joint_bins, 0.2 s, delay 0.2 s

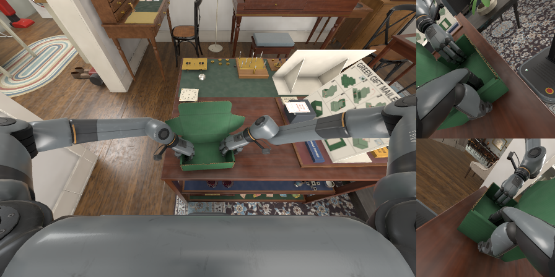R joints 70 60 -118 95 -18 25 67, 434 -107 825, -2 7 -100, -6 100 7, 25, tips 17 32 123, 26 73 125, 6 74 125, -15 73 122. L joints 55 62 -89 98 -85 37 129, 412 117 820, 0 20 -98, -4 98 20, 4, tips 16 -34 123, 24 -54 122, 6 -55 122, -13 -55 120. Torso joints 722. Base. Head 0 58. Camera 118 1 1468, 53 0 -85, 0 -100 0

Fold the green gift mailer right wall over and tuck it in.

136 125 120 128 125 124 137 0 130 139 123 127 121 126 128 124 126 128 127 127 128 128 128 128 128 128 127 0 128 128 128 128 128 128 128 128 128 128 128 128 128 128 128 128 128 128
